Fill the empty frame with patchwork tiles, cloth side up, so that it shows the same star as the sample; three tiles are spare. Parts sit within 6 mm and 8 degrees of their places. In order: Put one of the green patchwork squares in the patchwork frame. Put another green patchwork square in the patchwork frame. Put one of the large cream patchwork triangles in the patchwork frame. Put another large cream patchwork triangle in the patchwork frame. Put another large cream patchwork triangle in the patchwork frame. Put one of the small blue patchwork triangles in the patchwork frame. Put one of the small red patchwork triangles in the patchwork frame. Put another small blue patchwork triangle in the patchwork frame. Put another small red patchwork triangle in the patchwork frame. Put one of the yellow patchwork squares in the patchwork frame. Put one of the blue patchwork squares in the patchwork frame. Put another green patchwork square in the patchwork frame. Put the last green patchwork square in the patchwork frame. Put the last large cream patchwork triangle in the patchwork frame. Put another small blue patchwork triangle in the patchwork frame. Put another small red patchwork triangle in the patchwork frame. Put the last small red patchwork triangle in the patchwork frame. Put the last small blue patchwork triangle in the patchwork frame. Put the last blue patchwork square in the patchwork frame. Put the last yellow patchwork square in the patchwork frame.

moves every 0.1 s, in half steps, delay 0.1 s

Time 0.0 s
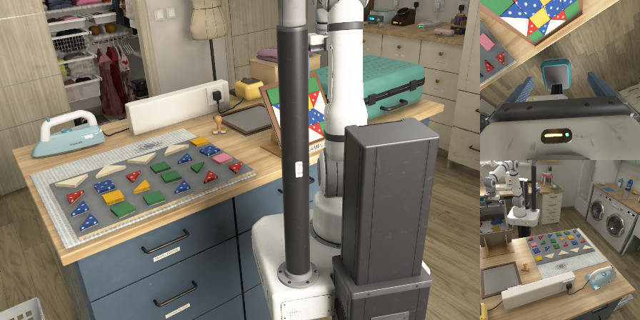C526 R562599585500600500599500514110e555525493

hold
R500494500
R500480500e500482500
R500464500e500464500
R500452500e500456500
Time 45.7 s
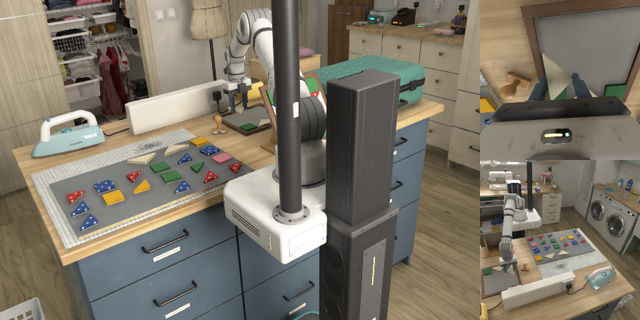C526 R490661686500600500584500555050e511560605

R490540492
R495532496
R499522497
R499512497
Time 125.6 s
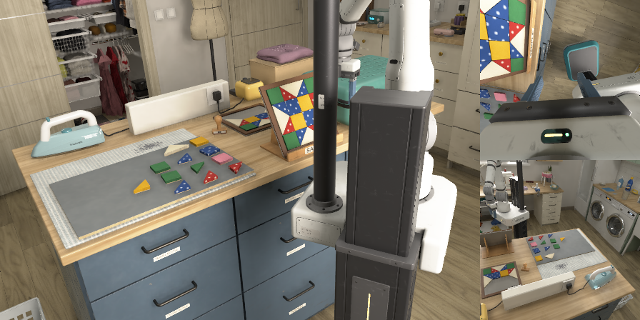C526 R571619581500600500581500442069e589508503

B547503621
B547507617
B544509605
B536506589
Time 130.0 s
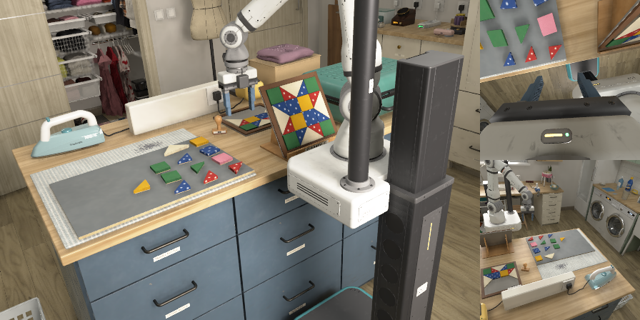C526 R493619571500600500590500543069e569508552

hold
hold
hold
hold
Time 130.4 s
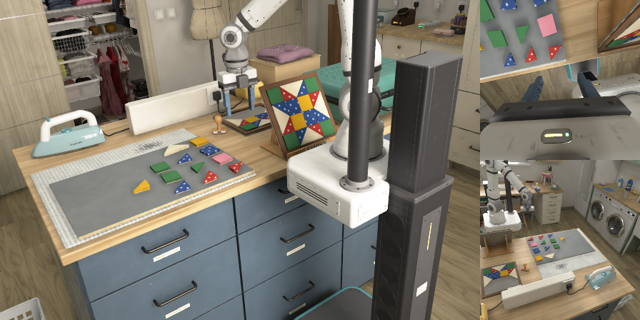C526 R493619572500600500590500543069e569508553

hold
R486506497 B500500500
R467514497
R438530495
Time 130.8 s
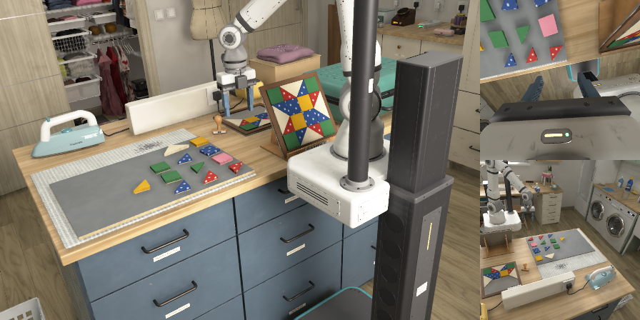C526 R491620571500600500590500543069e567508553

R412542492
R393552490
R387560490
R387566490
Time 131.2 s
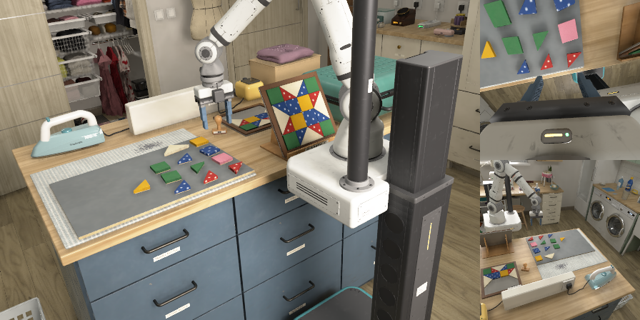C526 R472629570501600500590500543069e548513556

R388568488
R391572489
R395576491499498502500
R405578492
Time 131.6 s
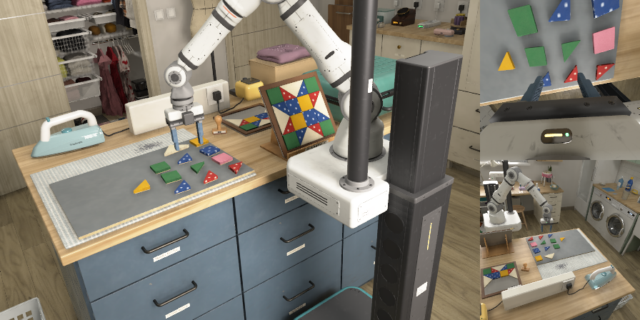C526 R448645567501600500590499543069e523526557

R420574493
R445556493
R467536497
R487516500
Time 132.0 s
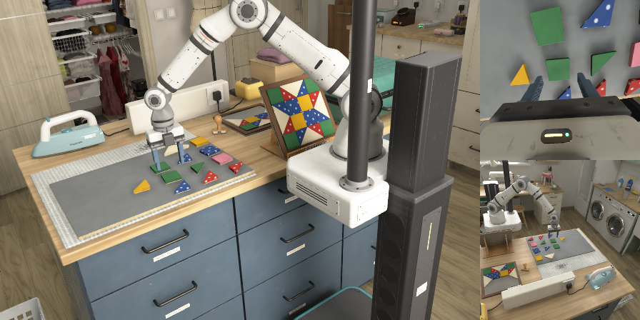C526 R433659565501600500590500544069e506541558

hold
R500498500
hold
hold
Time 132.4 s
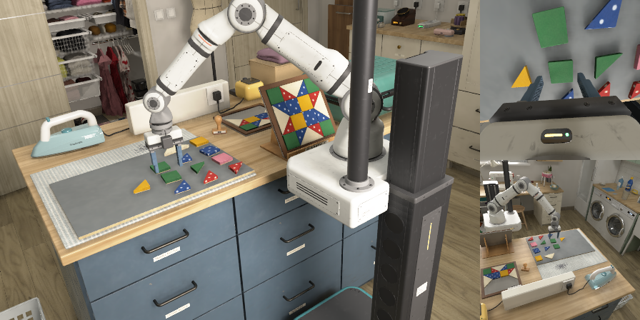C526 R432660566500600500590500544069e504543558

hold
R504516501
R506534502
R504540501
R500536500500502500481
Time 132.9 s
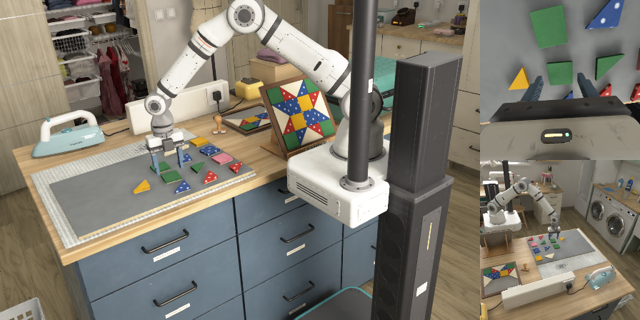C526 R433664566500600500590500544069e503544558

R500524500
R500510500
hold
hold
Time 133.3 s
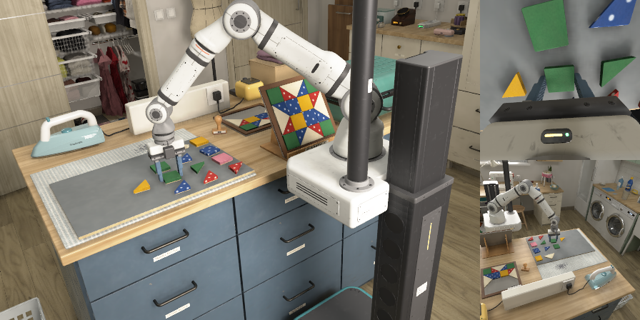C526 R432669566500600500590500543055e501547558

hold
R500500500500500500496
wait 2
R500484500
R502466505
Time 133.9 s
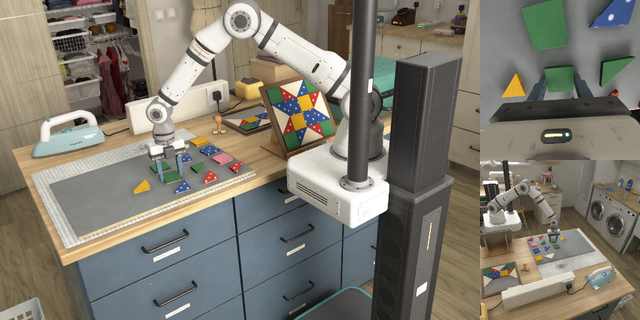C526 R433669566500600500590500543053e501547558

R513454528500498500500
R529452555
R544456586500498500500
R556462607
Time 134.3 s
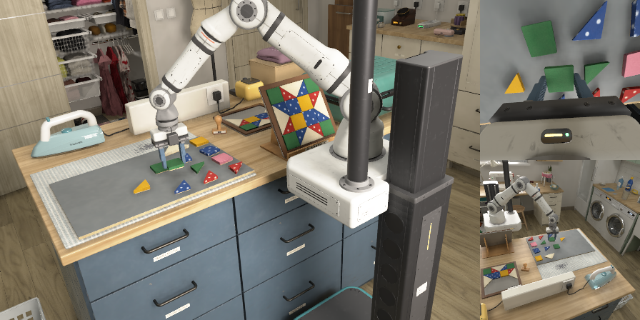C526 R437659574500600500590500544053e506541561

R561468617500498500500
R560472619
R561474617503496499500
R561476617
